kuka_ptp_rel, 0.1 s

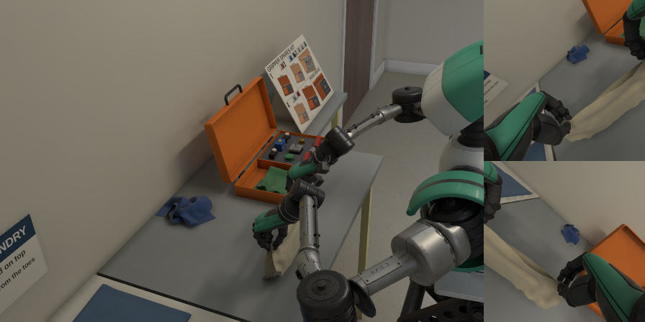R joints 78 48 -80 124 44 -81 71, 469 -91 936, -1 0 -100, 100 8 -1, 0, tips 16 41 123, 23 57 125, 6 56 124, -10 43 56, -22 42 51. L joints 77 55 -78 126 45 -78 68, 465 126 934, -2 0 -100, -100 7 2, 0, tips 16 -43 122, 24 -56 125, 6 -55 124, -10 -43 56, -22 -42 51. Torso joints 259. Base. Camera 19 1115 1838, 40 -76 -51, -90 -43 -6

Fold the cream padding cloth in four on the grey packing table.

R: PTP_REL {A1 0.05, A2 -0.08, A3 0.07, A4 0.31, A5 -0.24, A6 -0.69, A7 0.74}
L: PTP_REL {A1 0.09, A2 -0.11, A3 0.13, A4 -0.08, A5 0.16, A6 -0.13, A7 -0.08}
